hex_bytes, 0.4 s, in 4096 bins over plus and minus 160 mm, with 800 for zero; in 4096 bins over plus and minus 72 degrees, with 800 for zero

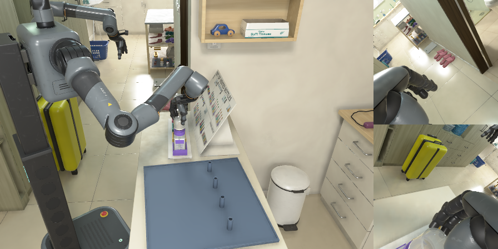R -33 604 1073, 0 100 0, -57 0 82, 40, tips 17 17 123, 26 73 125, 6 74 124, -14 42 56. L -393 509 1706, 0 100 0, -6 0 -100, 96, tips 17 13 122, 29 -106 123, 6 -107 125, -18 -107 121. Camera 1627, 0 51 86, 100 0 0

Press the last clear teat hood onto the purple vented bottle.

805800882800800800BC1800800800800800800800800800800800800801800800800800800000800800800800800800800800800800800800
